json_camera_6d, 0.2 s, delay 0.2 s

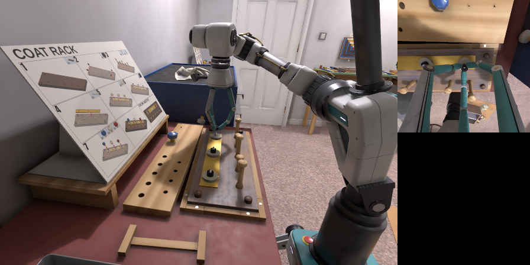R 62 -20 745, -3 91 42, 62 -31 72, 13, tips 0 -11 199, 12 7 199, -12 7 199. Base. Camera 362, 3 -91 -42
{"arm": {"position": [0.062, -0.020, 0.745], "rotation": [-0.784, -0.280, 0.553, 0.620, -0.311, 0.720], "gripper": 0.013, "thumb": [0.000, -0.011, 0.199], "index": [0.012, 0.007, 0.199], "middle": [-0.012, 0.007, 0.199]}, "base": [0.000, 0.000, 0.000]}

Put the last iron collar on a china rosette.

{"arm": {"position": [0.060, -0.011, 0.748], "rotation": [-0.784, -0.281, 0.553, 0.620, -0.311, 0.721], "gripper": 0.000, "thumb": [0.000, -0.006, 0.197], "index": [0.003, 0.001, 0.196], "middle": [-0.005, 0.003, 0.197]}, "base": [0.000, 0.000, 0.000]}
